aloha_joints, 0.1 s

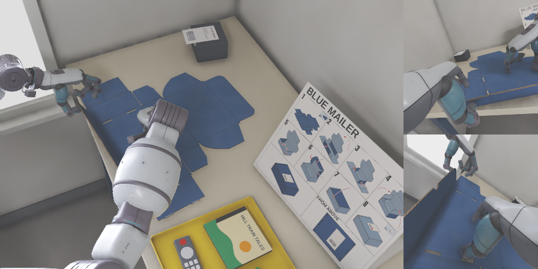R joints 52 13 -46 75 60 -68 -39, 716 77 22, 0 0 -100, 27 96 0, 52, tips 22 8 153, 21 106 154, 8 54 92. L joints 8 23 5 111 33 -57 13, 628 307 49, 24 -30 -92, -97 -9 -22, 29, tips 24 -24 134, 24 -92 135, 8 -54 93. Torso joints 554. Base. Camera 300 -715 1141, 38 50 -77, 80 -61 0
[0.145, 0.401, 0.079, 1.937, 0.578, -0.997, 0.221, 0.24, 0.024, -0.024, 0.134, 0.024, -0.092, 0.135, 0.008, -0.054, 0.093, 0.905, 0.234, -0.804, 1.306, 1.043, -1.184, -0.680, 0.44, 0.022, 0.008, 0.153, 0.021, 0.106, 0.154, 0.008, 0.054, 0.092, 0.554, 0.000, 0.000, 0.000]

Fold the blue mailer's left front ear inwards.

[0.152, 0.401, 0.077, 1.931, 0.579, -0.996, 0.220, 0.24, 0.024, -0.025, 0.133, 0.024, -0.092, 0.135, 0.009, -0.054, 0.093, 0.900, 0.232, -0.808, 1.286, 1.039, -1.172, -0.695, 0.44, 0.021, 0.008, 0.153, 0.021, 0.107, 0.154, 0.008, 0.055, 0.091, 0.553, 0.000, 0.000, 0.000]
